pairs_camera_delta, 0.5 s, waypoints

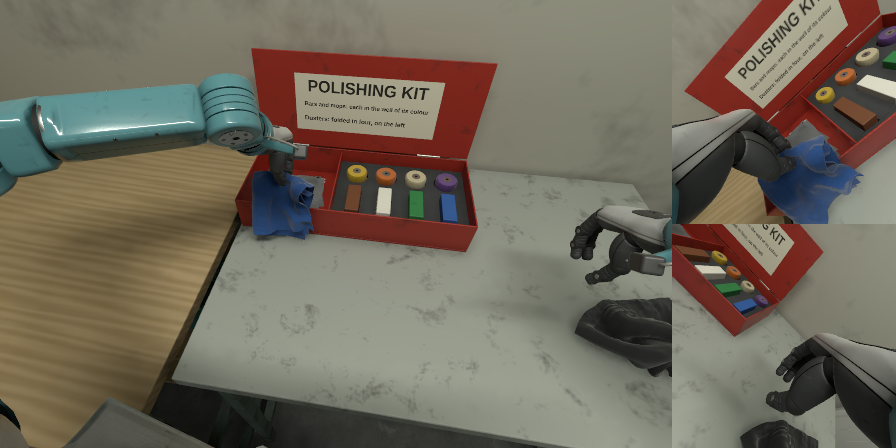R 372 59 485, 0 66 75, 9 -75 66, 27, tips 15 26 125, 21 68 125, 4 68 125. L -100 -85 618, 0 66 75, -14 74 -65, 0, tips 15 -42 123, 22 -55 125, 5 -53 124. Base. Head 20 49. Camera 1356, 0 -66 -75

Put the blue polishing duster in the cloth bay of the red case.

R: grip=-1 thumb thumb_x=+0 thumb_y=+1 thumb_z=+0 index index_x=+0 index_y=+0 index_z=+0 middle middle_x=+0 middle_y=+0 middle_z=+0 | L: position x=+13 y=-33 z=+92 rotation rx=+1.8 ry=+0.1 rz=-0.1 grip=+1 thumb thumb_x=+2 thumb_y=-16 thumb_z=-7 index index_x=-1 index_y=+12 index_z=-5 middle middle_x=+0 middle_y=+5 middle_z=-2 | base forward=+0 left=+0 turn_left=+0.0
